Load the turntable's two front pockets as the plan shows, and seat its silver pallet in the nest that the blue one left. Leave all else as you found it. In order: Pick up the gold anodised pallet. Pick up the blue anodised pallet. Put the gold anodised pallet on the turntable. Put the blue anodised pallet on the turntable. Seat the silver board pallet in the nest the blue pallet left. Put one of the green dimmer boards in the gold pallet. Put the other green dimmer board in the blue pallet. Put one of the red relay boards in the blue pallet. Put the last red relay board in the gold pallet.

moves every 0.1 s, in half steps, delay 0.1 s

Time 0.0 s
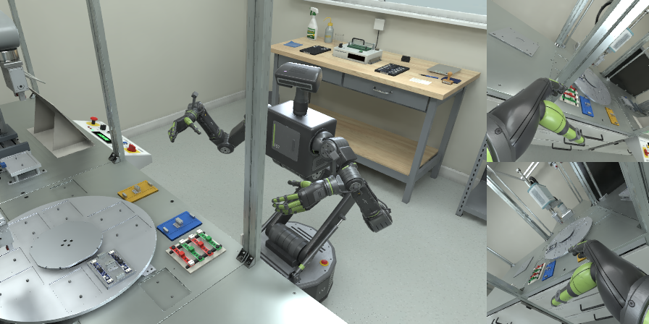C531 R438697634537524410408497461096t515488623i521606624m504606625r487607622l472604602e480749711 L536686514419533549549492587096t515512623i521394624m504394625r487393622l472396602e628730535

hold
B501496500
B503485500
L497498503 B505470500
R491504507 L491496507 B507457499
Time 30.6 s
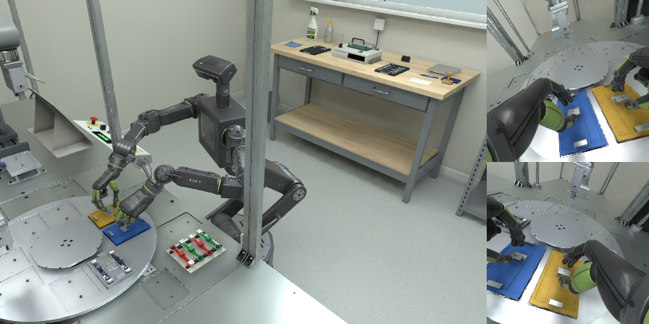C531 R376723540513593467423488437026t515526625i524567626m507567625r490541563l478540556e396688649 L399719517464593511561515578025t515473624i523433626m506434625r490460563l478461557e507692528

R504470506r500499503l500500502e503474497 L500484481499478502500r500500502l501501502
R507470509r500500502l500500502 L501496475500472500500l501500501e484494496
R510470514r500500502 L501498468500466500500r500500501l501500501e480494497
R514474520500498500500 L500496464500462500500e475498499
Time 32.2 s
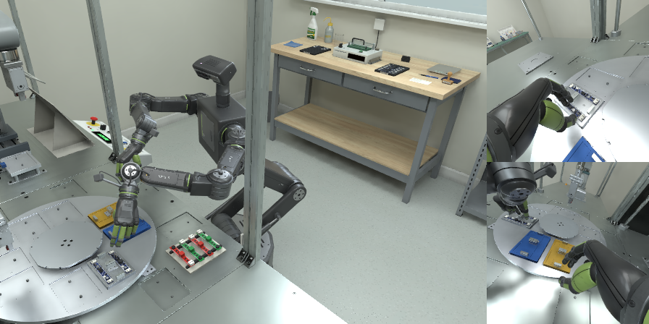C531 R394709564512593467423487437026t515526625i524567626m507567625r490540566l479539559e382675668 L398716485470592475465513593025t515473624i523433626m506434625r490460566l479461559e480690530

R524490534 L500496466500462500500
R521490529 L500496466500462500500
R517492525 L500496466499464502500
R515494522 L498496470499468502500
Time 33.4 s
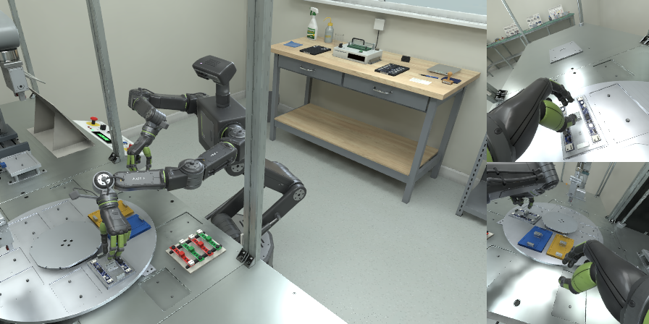C531 R401706573513593467423488437026t515526625i524567626m507567625r490540566l479539559e380672675 L398716471483592465427512567025t515473624i523433626m506434625r490460566l479461559e455687540

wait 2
L501508504
L501518504497500501500
L499528504
L501530504498500499500
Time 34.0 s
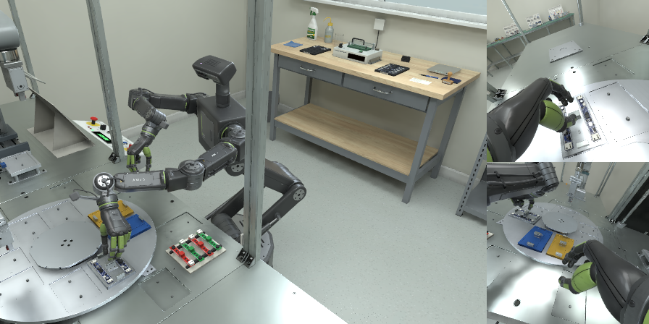C531 R401706573513593467423488437026t515526625i524567626m507567625r490540566l479539559e380672675 L398718472483592464427513567025t515473624i523433626m506434625r490460566l479461559e456688540

L501526504
R501498503 L501522503
L499514502
L501508504
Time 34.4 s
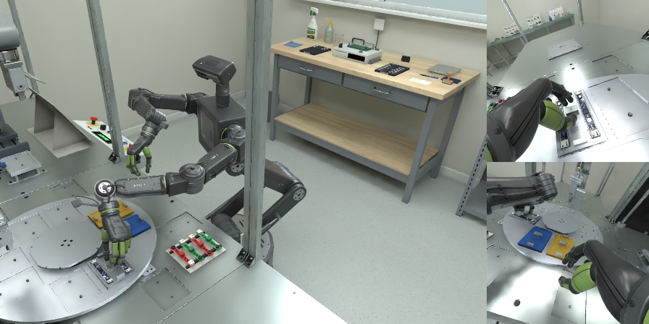C531 R401706573513593467423488437026t515526625i524567626m507567625r490540566l479539559e380672675 L398725472484592464427513567025t515473624i523433626m506434625r490460566l479461559e456691540

hold
hold
hold
Lt500496500i501506499m500504500
hold
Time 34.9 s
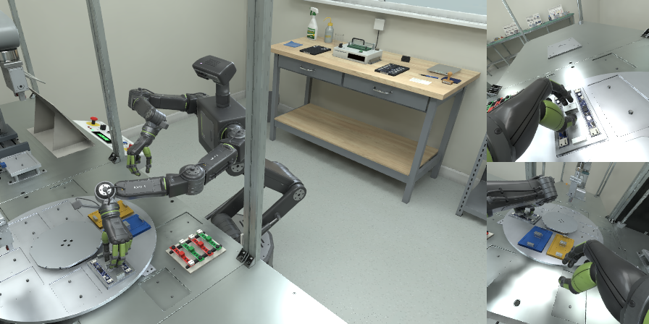C531 R401706573513593467423488437026t515526625i524567626m507567625r490540566l479539559e380672675 L398726472484592464427513567025t515473624i523433626m506434625r490460566l479461559e456692540

Lt500496501i500506500m500504501
Lt500496500i500504500m500504500
Lt500496500i500504500m500504500
Lt500494500m500505500
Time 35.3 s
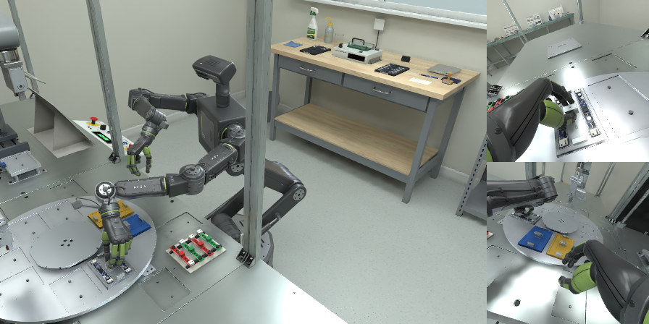C531 R401706573513593467423488437026t515526625i524567626m507567625r490540566l479539559e380672675 L398726472484592464427513567014t515468625i524440625m506439625r490460566l479461559e456692540

Lt500499500i499500500m500505500
Lt501492497i499504498m500503498
Lt502484494i498508497m499506496r500500497l500500498
Lt503477491i498511496m499509495
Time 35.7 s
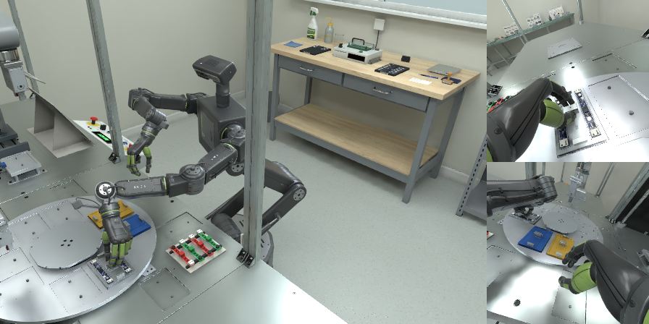C531 R401706573513593467423488437026t515526625i524567626m507567625r490540566l479539559e380672675 L398726472484592464427513567011t515467624i524441625m506441625r490460566l479461559e456692540

L501492503r500500497l501500497
L501484503t502479492i498511496m500510496r500500497
L501468503t501486495i499508497m500507497l501499498
L502450505500502500500t502483494i499509497r500500497l500500498
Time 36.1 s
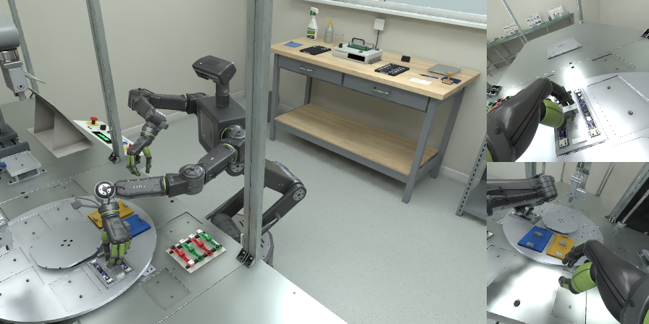C531 R401707573513594467423488437026t515526625i524567626m507567625r490540566l479539559e380672675 L398725472484592464427513567009t515465624i523442625m506441625r490460562l479461556e456692540

L507446509500506500500t503481493m499508496l500500498
L514450515500510500500t503478492i498510497m499510496r500499497l500500498e529478483
L520466522500514500500l500499498
L523482530500520500500i498511496m500510495r500499498l500499498
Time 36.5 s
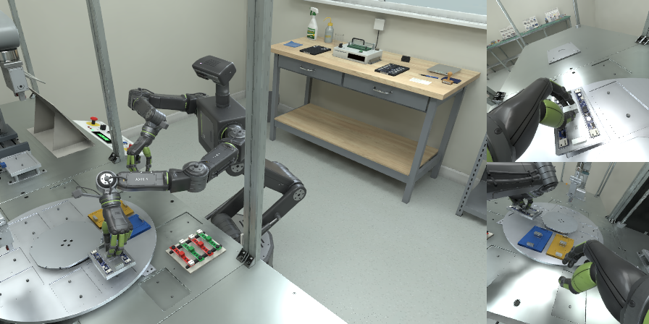C531 R401706573513593467423488437026t515526625i524567626m507567625r490540566l479539559e380672675 L399716474482592465430513571009t514465624i523442625m506441625r490459559l479460553e459688538

L530494536500526500500r500499498
L534498542500532500500
L538498548502536501500m499510495r500499499l500499499
L541496551502536501500
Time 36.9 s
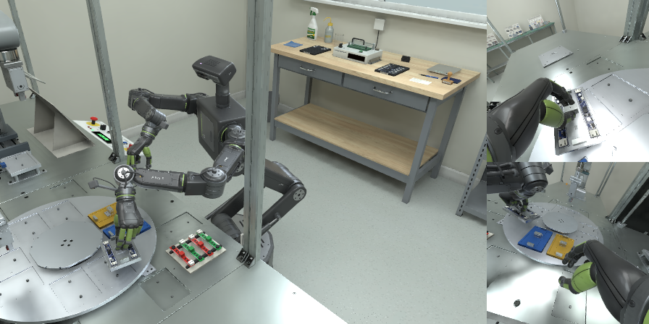C531 R401706573513593467423488437026t515526625i524567626m507567625r490540566l479539559e380672675 L405716481475592469446514583009t514466624i524442625m507442625r490458557l478459551e475689531

L541496551501536498500
L539498550500538500500
L539498550500538500500
L539498550500538500500
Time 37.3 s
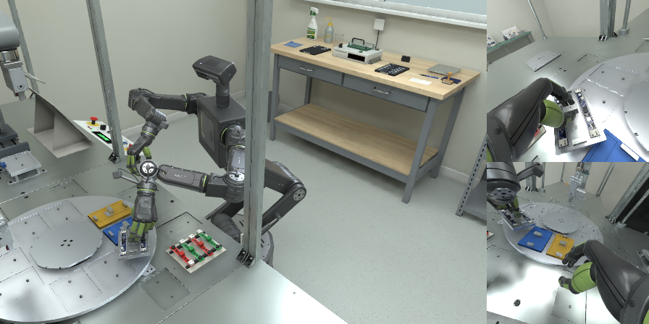C531 R401706573513593467423488437026t515526625i524567626m507567625r490540566l479539559e380672675 L413716492468592477471514595009t514466624i524442625m507442625r490458556l478459551e494691528

L538496548502538501500
L540496548503538499500
L540496548500536500500
L539498550500538500500
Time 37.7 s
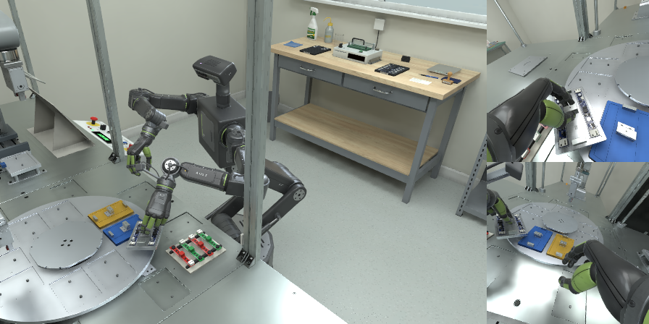C531 R401706573513593467423488437026t515526625i524567626m507567625r490540566l479539559e380672675 L421717502463592487498514599009t514466624i524442625m507442625r490458556l478459551e512691529

L537498550500538500500
L538498548500536500500
L538496548500536500500
L538496548502538501500
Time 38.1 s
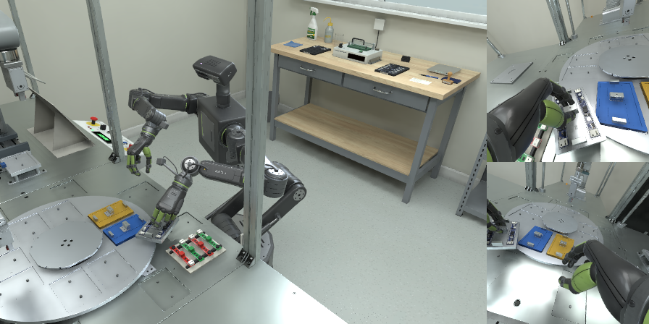C531 R401706573513593467423488437026t515526625i524567626m507567625r490540566l479539559e380672675 L429718513461592496525515596009t514466624i524442625m507442625r490458556l478459551e528690534

L538496548502538501500e567500537
L538496548500538500500e564502540
L536498547500536500500e558502540
L533498544500532500500e550498539
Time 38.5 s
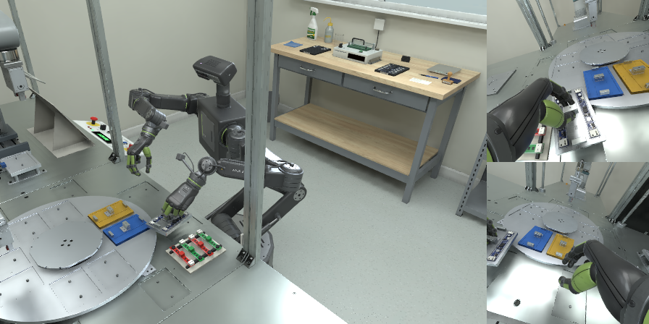C531 R401706573513593467423488437026t515526625i524567626m507567625r490540566l479539559e380672675 L437718523462592507551514585009t514466624i524442625m507442625r490458556l478459551e543689542

L528502535500526500500e540504531
L520510528500522500500e531504526
L513516517502514501500
L507522511503508499500
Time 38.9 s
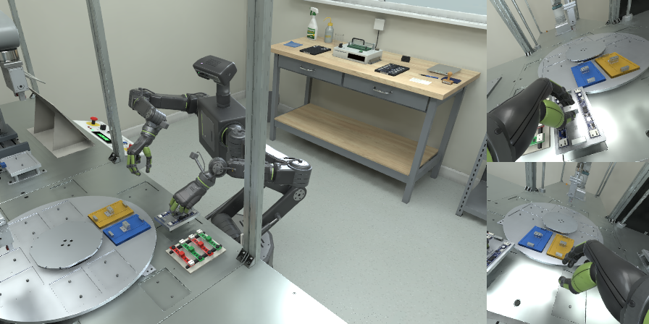C531 R401706573513593467423488437026t515526625i524567626m507567625r490540566l479539559e380672675 L443720530464592513565515574009t514466624i524442625m507442625r490458556l478459551e551690549

L502516505t504478491r499499499
L501506503
hold
hold
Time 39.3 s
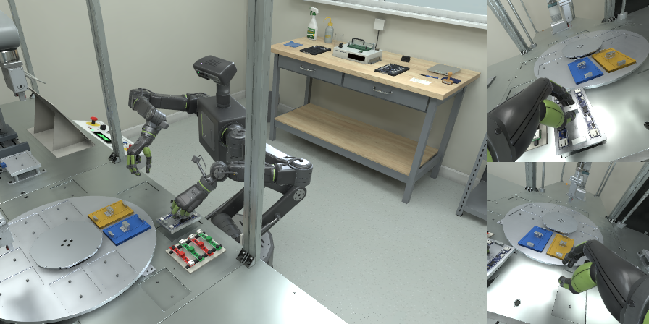C531 R401706573513593467423488437026t515526625i524567626m507567625r490540566l479539559e380672675 L443724531465592515567514573009t515466624i524442625m507442625r490457556l478458551e553689550

hold
hold
L497496501
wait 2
L499494502
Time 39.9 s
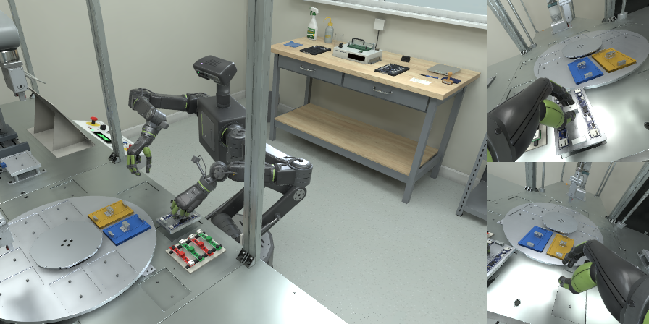C531 R401706573513593467423488437026t515526625i524567626m507567625r490540566l479539559e380672675 L443724531465592515567514573009t515466624i524442625m507442625r489457556l478458551e553689550

hold
hold
hold
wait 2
L502502501499498502500
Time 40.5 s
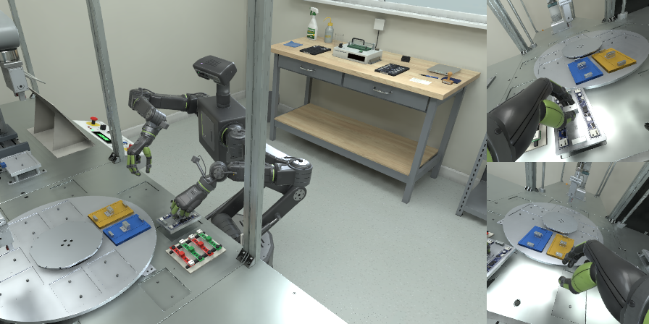C531 R401706573513593467423488437026t515526625i524567626m507567625r490540566l479539559e380672675 L443724531465592515567514573009t515466624i524442625m507442625r489457556l478458551e552689550

L504510499499496502500
L504514499499496502500
L502514501
L500510500
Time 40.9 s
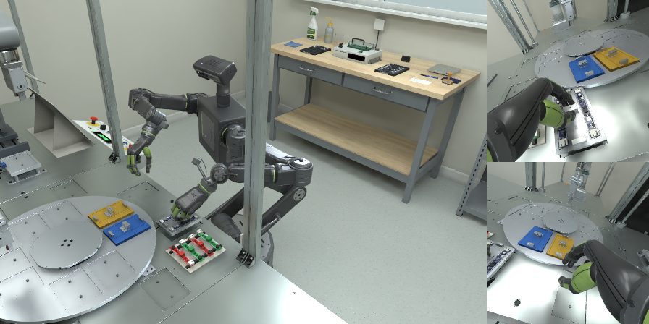C531 R401706573513593467423488437026t515526625i524567626m507567625r490540566l479539559e380672675 L443726530463592514565514574009t515466624i524442625m507442625r489457556l478458551e553689551

L500508500
L501506503
L501506503
L501504503
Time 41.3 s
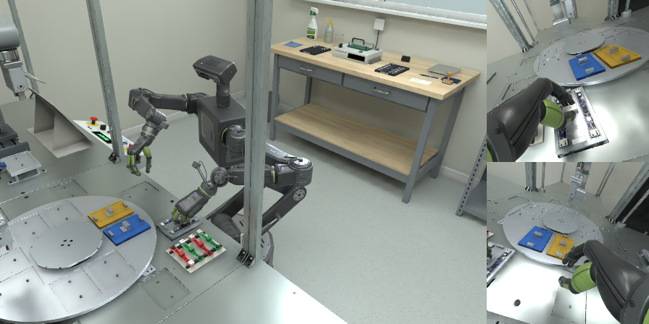C531 R401706573513593467423488437026t515526625i524567626m507567625r490540566l479539559e380672675 L443729530463592514565515574009t515466624i524442625m507442625r489457556l478458551e553689551

L499504502
hold
hold
hold
